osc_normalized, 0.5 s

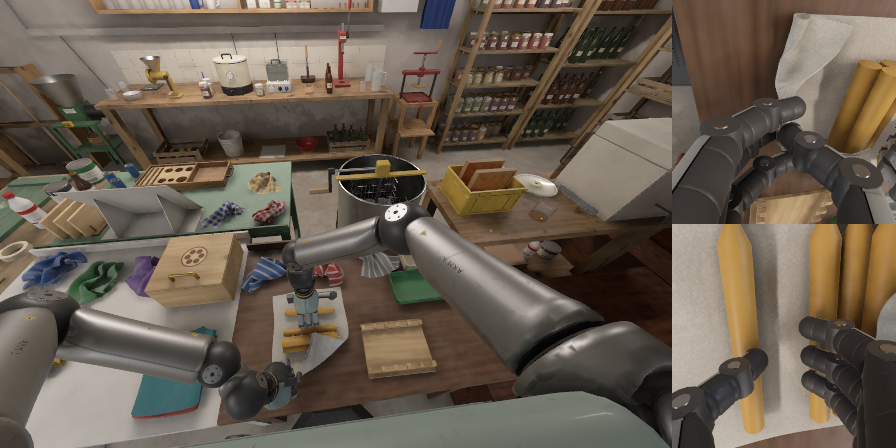R 442 49 41, -13 -2 -99, -99 -1 13, 23, tips 0 -21 145, 23 20 147, 0 20 147, -23 20 147. L 263 104 69, 23 -21 -95, 97 5 22, 0, tips 0 5 145, 23 5 144, 0 -10 150, -23 5 144. Base. Camera 133 -7 817, 68 -8 -73, -11 -99 0

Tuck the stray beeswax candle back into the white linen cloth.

[0.022, 0.002, 0.032, 0.007, -0.035, 0.000, 0.35, 0.000, -0.018, -0.007, 0.000, 0.019, 0.000, 0.000, 0.024, 0.000, 0.000, 0.021, -0.001, 0.002, 0.001, -0.001, 0.000, 0.000, 0.000, 1.00, 0.000, 0.000, 0.000, 0.000, 0.000, 0.000, 0.000, 0.000, 0.000, 0.000, 0.000, 0.000, 0.000, 0.000, 0.000]
